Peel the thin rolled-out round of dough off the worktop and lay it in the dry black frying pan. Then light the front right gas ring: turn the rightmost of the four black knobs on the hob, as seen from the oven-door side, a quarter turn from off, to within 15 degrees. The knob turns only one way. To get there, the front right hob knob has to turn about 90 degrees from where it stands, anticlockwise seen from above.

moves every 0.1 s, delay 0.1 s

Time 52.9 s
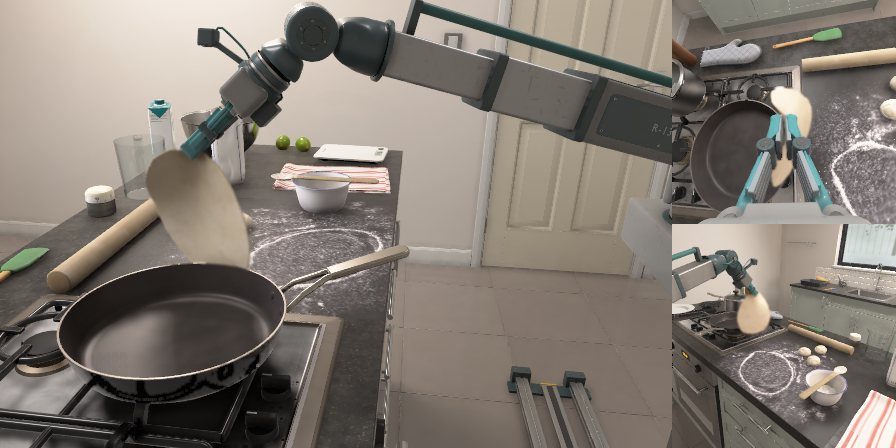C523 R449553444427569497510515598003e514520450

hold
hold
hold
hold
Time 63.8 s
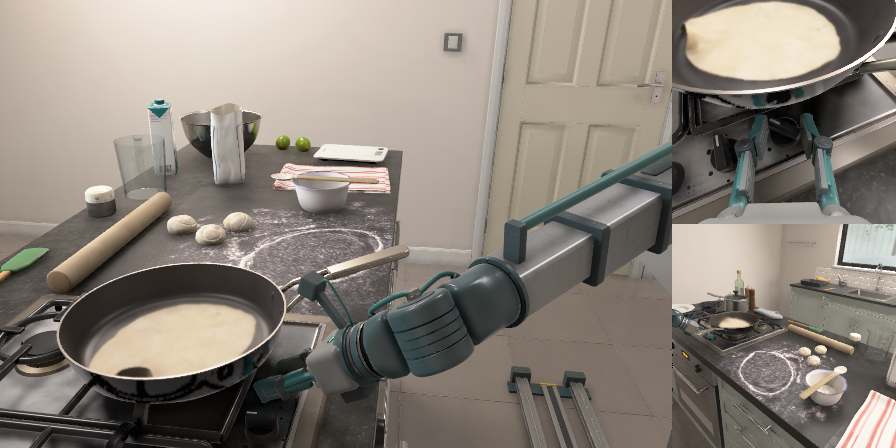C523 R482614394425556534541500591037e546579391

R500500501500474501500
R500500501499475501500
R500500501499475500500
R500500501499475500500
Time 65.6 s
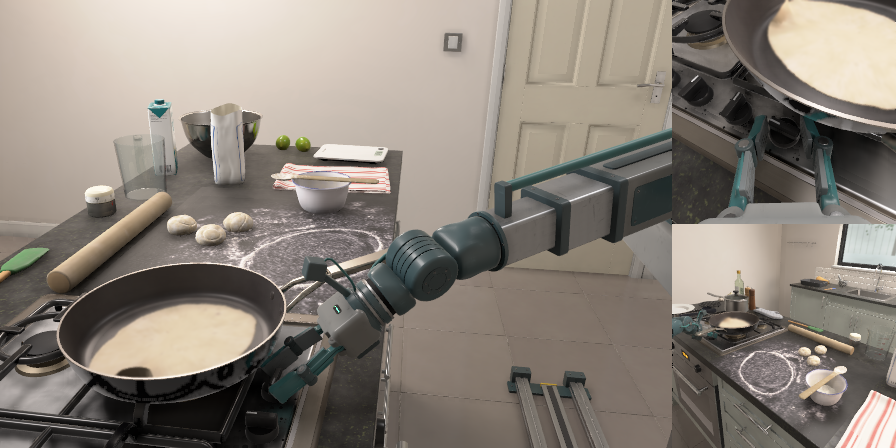C523 R482614395422556473468500595037e549578420

hold
hold
hold
R503498501
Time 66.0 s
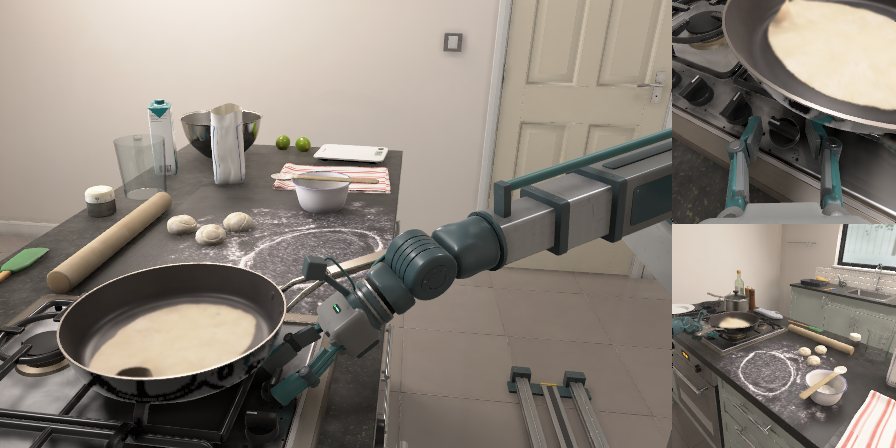C523 R482614395422556472467501594050e549578421

R509494503
R516487505500501500500
R522480506500502500500
R524472503500505498500
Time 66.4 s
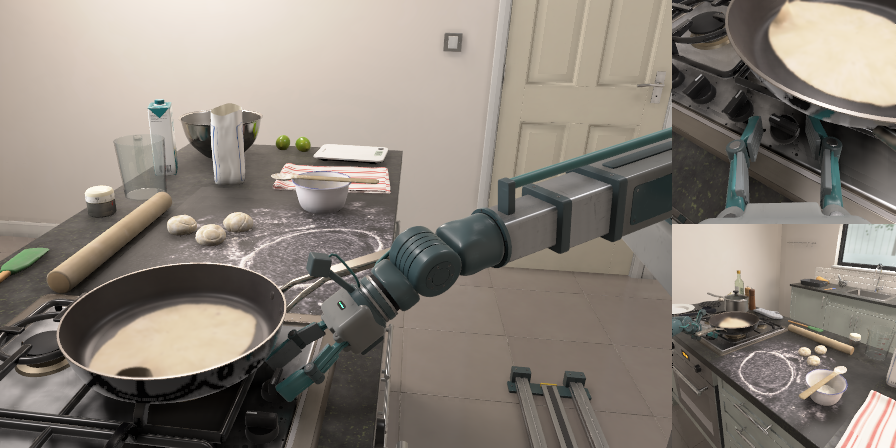C523 R485611396422556472467501595050e553575422

R522465498501508497500
R517460493501511496500
R513459490501513496500
R510463491501512496500
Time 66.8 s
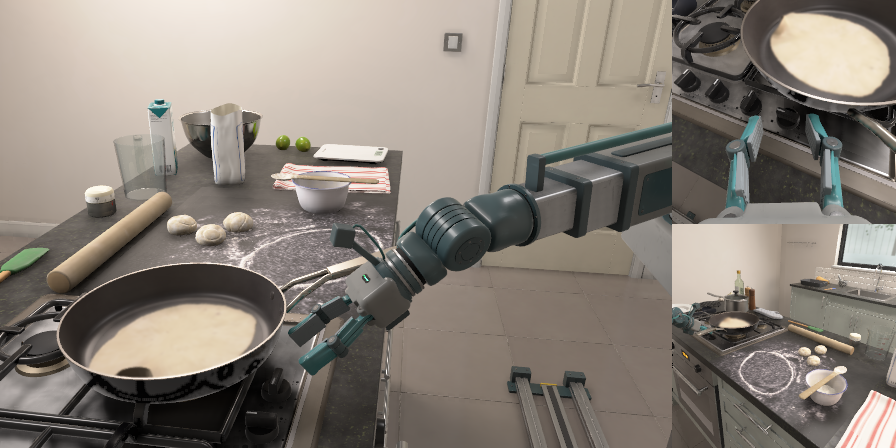C523 R492600395422559480476501597050e559564417

R508471493500510497500
R505481496500507498500
R503490497
hold
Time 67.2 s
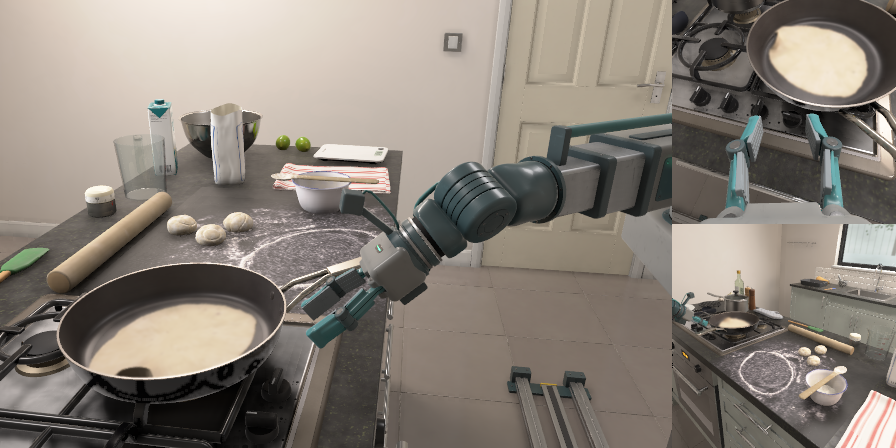C523 R495591393422561489487501599050e561556412

hold
hold
hold
hold
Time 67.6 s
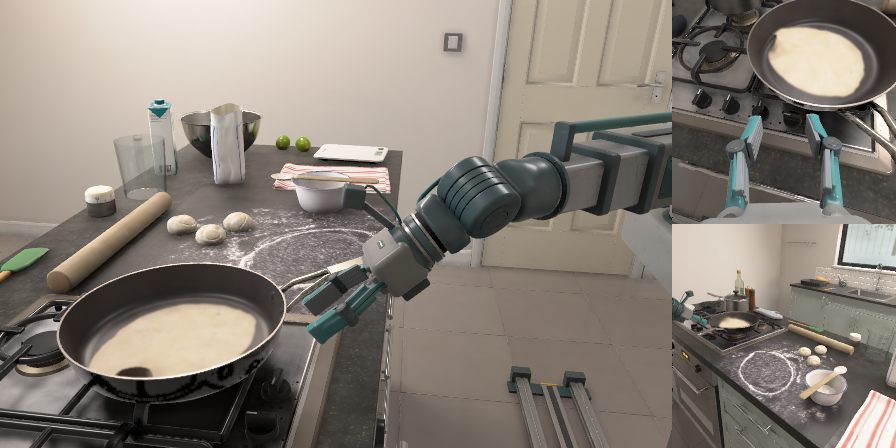C523 R495590393422562489488501599050e561556412

hold
hold
hold
hold
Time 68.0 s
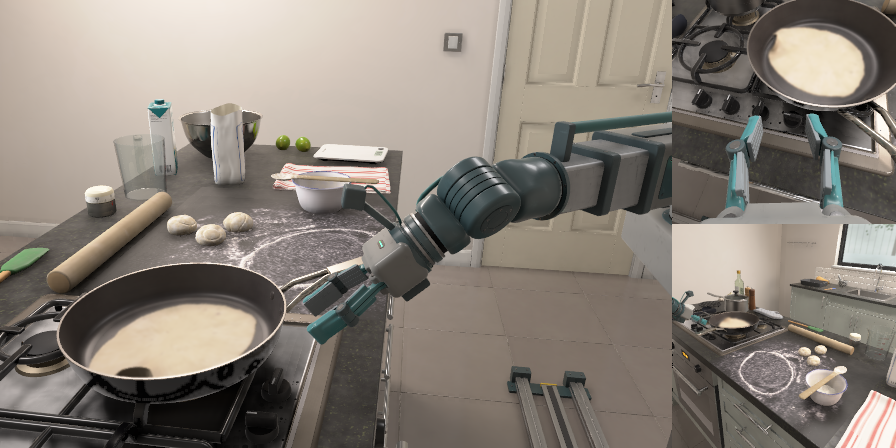C523 R495590393422561489487501599050e561556412

hold
hold
hold
hold
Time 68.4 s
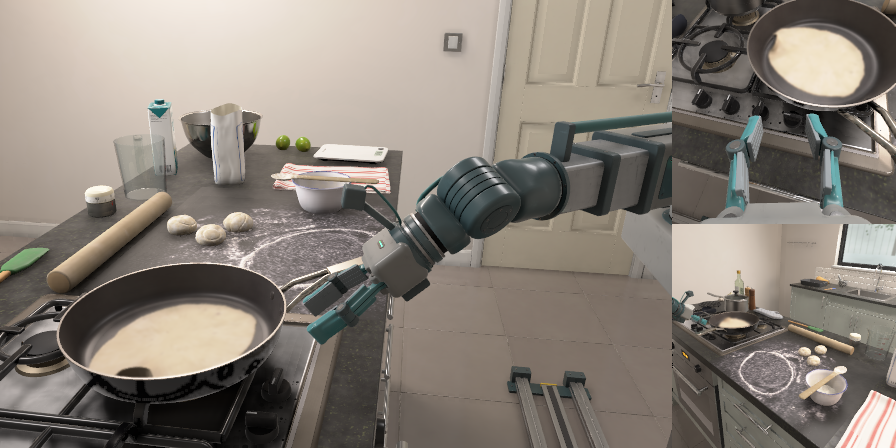C523 R495590393422561489487501599050e561556412

done
